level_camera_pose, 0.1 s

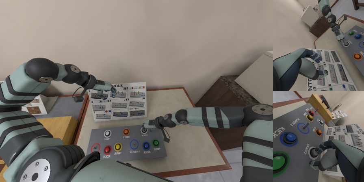R 75 631 201, -1 100 0, -97 -1 23, 34, tips 13 16 105, 20 62 105, 5 62 105, -8 34 54. L -148 387 292, 0 100 0, -91 0 -41, 34, tips 13 -16 105, 20 -62 106, 5 -62 106, -8 -34 55. Base. Head 16 49. Camera 1519, 0 76 65, 100 0 0
R519658300499600500403499523034t500500500i500500500m500500500r500500500 L463597323500600500409500459034t500500500i500500500m500500500r500500500 B500500500 E500500

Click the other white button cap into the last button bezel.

R519660300500600500403500523034i500501500m500501500 Li500499500 E499500
